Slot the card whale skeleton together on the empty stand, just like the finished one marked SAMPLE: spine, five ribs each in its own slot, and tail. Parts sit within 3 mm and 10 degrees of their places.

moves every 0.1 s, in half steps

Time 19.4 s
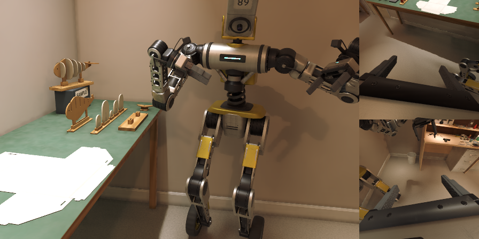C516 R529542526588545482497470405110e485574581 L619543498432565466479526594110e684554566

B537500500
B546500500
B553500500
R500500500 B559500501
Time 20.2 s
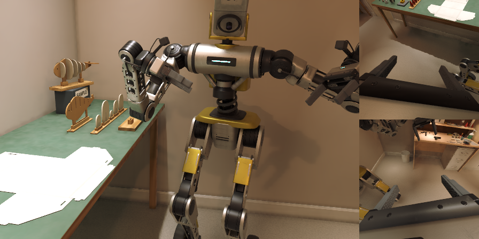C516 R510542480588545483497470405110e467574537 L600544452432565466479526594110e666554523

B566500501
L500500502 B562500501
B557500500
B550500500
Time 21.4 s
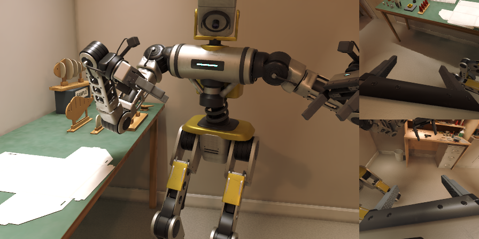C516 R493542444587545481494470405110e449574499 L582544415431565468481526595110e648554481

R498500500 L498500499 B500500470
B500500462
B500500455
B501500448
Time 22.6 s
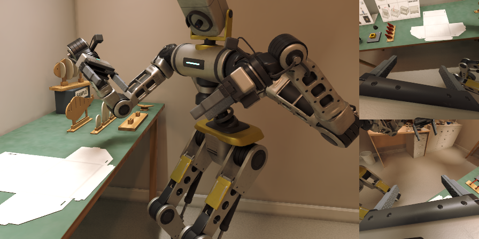C516 R450542482564545437445470422110e442574548 L510544409425566510534526590110e604553431

B500500416
B500500417
B500500417
B500500419
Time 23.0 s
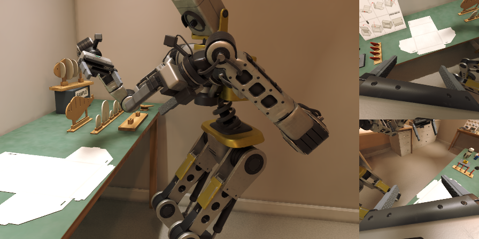C516 R439542505546545423427470439110e448574571 L479544420430566528556526579110e576553418

B500500421
B500500425
B500500429
B500500433
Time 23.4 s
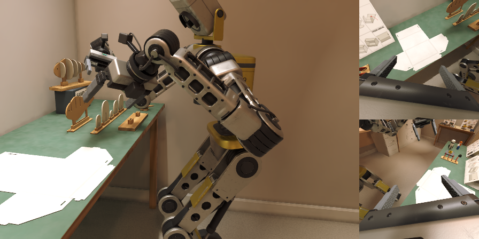C516 R435542527528545415415470456110e459574590 L455544435438566543572526565110e548553412

B500500438
B500500444
B500500451
B500500458
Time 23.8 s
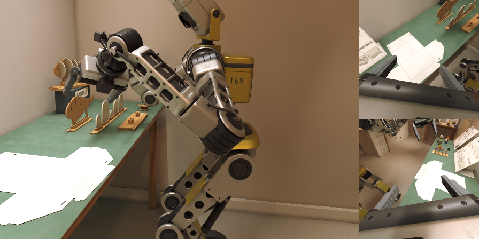C516 R435542543514545412409470470110e469574603 L440544449445566552581526552110e527553412

B500500465
R500500498 L501500498 B500500473
B500500481
B500500488
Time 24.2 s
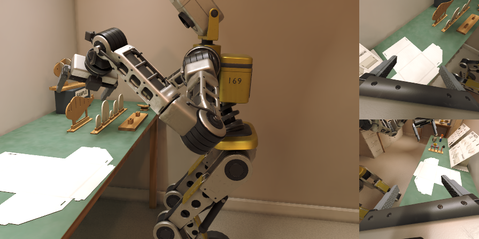C516 R436542551507545411407470477110e475574608 L434544457449565556585526546110e516554413

R500500498
hold
hold
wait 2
R498500500
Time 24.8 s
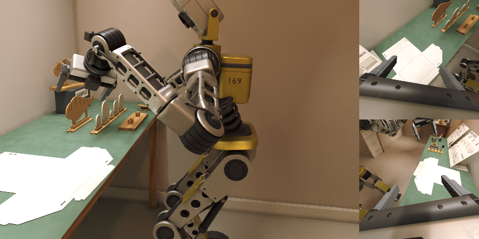C516 R436542551507545411407470477110e476574609 L434544457449565556585526546110e515554413

R494502500500502502500
R485504498501504506500
R476506496501506510500
R466510494502508514500
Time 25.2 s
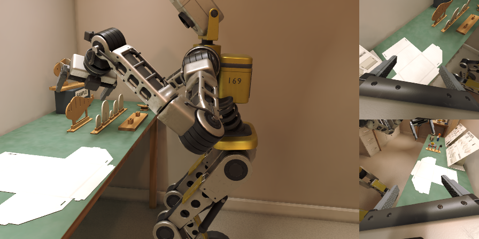C516 R433542550503546411408466480110e475573609 L434544457449565556585526546110e515554413

R455514495504512517500
R447516495506514523500
R437518497507516529500
R428522502510516532500
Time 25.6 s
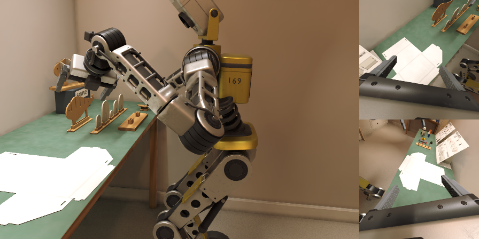C516 R421546549487548413414452487110e475573609 L434544457449565556585526546110e515554413

R421524508516518537500
R415526513522520544500
R408526521527518549500
R404526529534518553500
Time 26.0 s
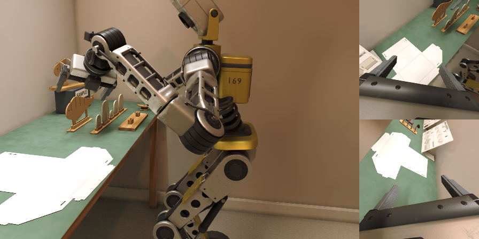C516 R403551552460552424431429487110e475572610 L434544457449565556585526546110e515554413

R403526539543516557500e497496505
R403520547551514561500e499496502
R404512553560512565500e499496504
R408506561571510567500e500496506
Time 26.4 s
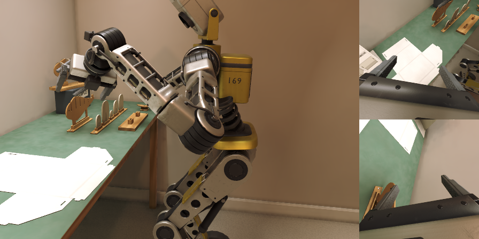C516 R382556561430550449465414463110e474571611 L434544457449565556585526546110e515554413

R417498562579508567500e500496506
R425484560590504568500e500496506
R433472554598500568500e498494507
R441460544608498567500e496494507
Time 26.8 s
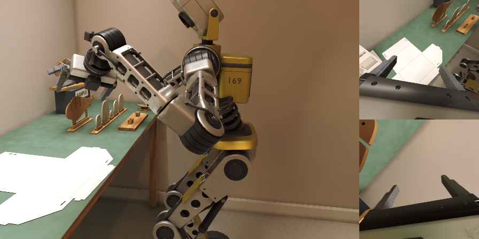C516 R366553574408532478501446416110e474570613 L434544457449565556585526546110e515554413

R451446527616496567500e495492505
R462436505623492570500e493488504
R473428484627490571500e491484504
R484430461627488571500e488480503
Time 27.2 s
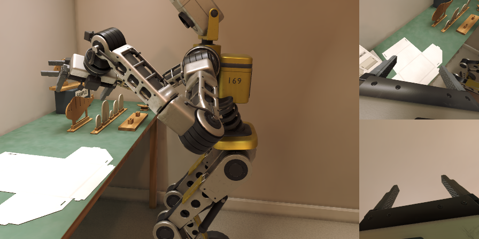C516 R357540576401495486512537408110e472567614 L434544457449565556585526546110e515554413

R495436439624486567500e484476502
R504448427620482565500e484472500
R511466423613480562500
R517486421605476558500
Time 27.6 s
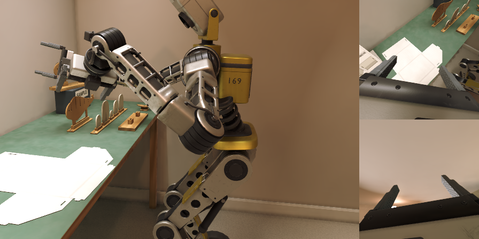C516 R357529561414473457484595472110e468561614 L434544457449565556585526546110e515554413

R521508427602474552500
R522524439599472549500e481462499
R523542451596470546500e482464492
R524558465593468540500e484462496
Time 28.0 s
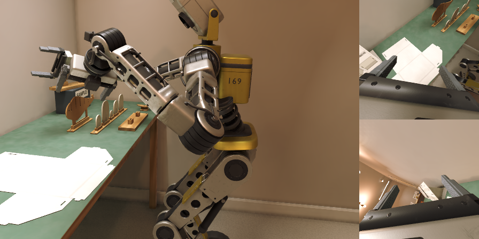C516 R362534547435489425448578534110e464553614 L434544457450565556585526546110e515554413

R527568483589466535500e485460498
R526576504586466530500e487462497
R526578520582466522500e489462497
R527576534577466518500e489464497
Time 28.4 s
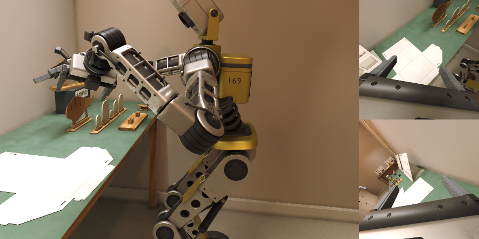C516 R367550548453528416422533554110e461545613 L434544457449565556585526546110e515554413

R527570549571466513500e491464498
R528564561566466506500e490466492
R529554567560468501500e492466494
R530544569553470499500e495470495
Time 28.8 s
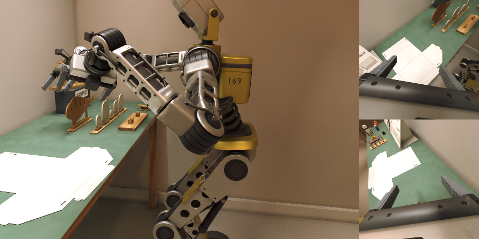C516 R373563560470564429409503541110e460538612 L434544457450565556585526546110e515554413

R529536573548474496500e495474495
R530528571542476494500e495476497
R529518565537480491500e497474497
R528512561531482490500e497480495
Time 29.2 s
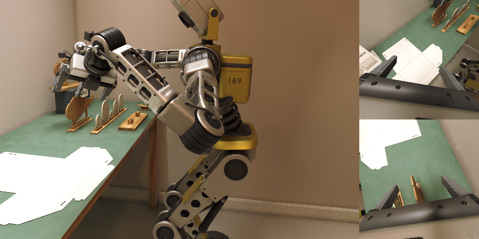C516 R379570575484585449403496523110e459532612 L434544457449565556585526546110e515554413

R525508551527486491500
R522506544520488491500
R517500535516490492500
R513500526513494495500
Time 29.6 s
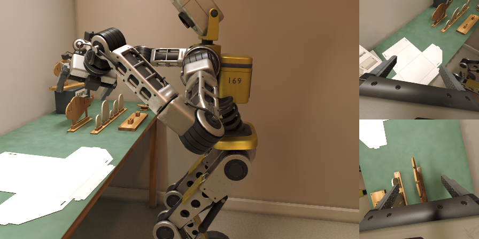C516 R384571585494593463401499513110e459529611 L434544457450565556585526546110e515554413

R508500516507496496500
R504500509
R502500501502500500500
hold
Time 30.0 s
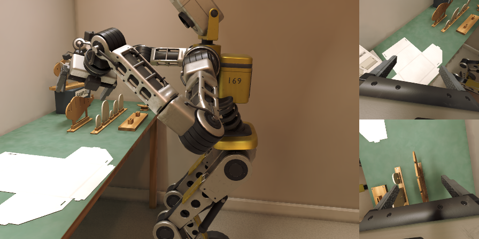C516 R385571587496594466401500512110e459529612 L434544457449565556585526546110e515554413

R500500500500500500500
hold
R498498499500500500460
R500500498500500500460
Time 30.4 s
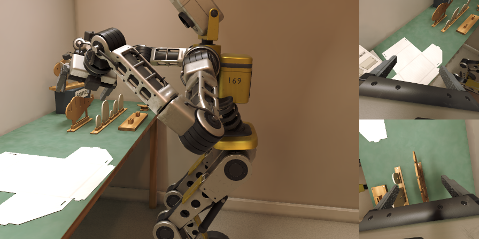C516 R385571587496594466401500512104e458528611 L434544457449565556585526546110e515554413

R500500500500500500460
R500502500500500500460
R500500500500500500460
hold
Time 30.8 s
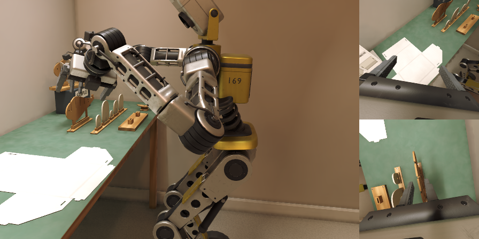C516 R385571587496594466401500512028e458528611 L434544457449565556585526546110e515554413

hold
hold
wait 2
R503518503500500500497
R505538505
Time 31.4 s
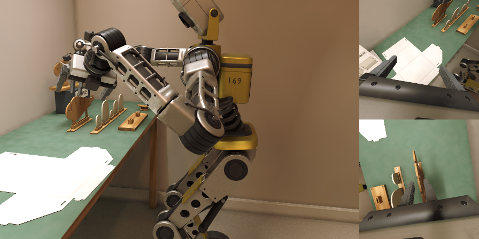C516 R386573587496594466401500511025e459529612 L434544457449565556585526546110e515554413

R503548505500500500494
R500546502500500500491
R500538500
R500530498
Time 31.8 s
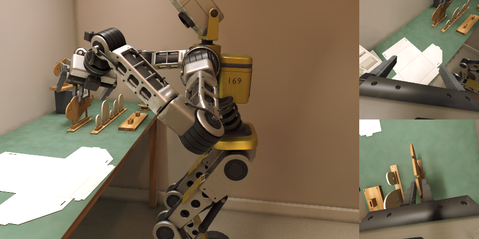C516 R386582588496594466401500512016e460534613 L434544457450565556585526546110e515554413

R500516500
hold
R500500500
R500500500500500500484
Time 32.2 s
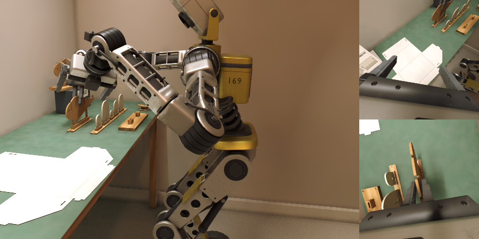C516 R386584588496594466401500512010e460535613 L434544457449565556585526546110e515554413

hold
hold
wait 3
R500480500
R500456500
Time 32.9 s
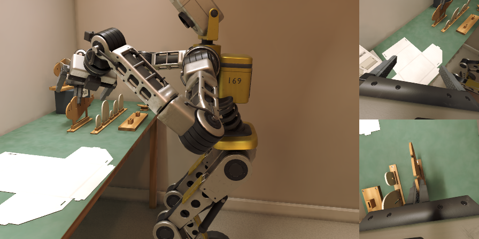C516 R386582588496594466401500512004e460535613 L433544457450565556585526546110e515554413

R500432500
R502418500
R506406500
R515404502
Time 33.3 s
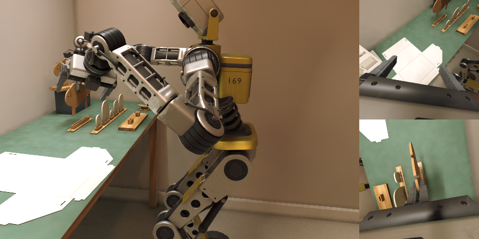C516 R386565588496594466401500512004e459526614 L433544457450565556585526546110e515554413

R538422511e514492546
R558448518
R574470524
R591486526e555528595
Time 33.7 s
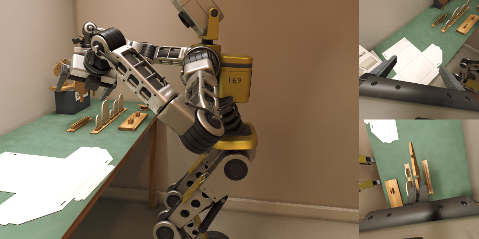C516 R397553591496594467401499512004e464528627 L434544457450565556585526546110e515554413

R602496528e566524597
R606502529e570518588
R604502529
R604502529
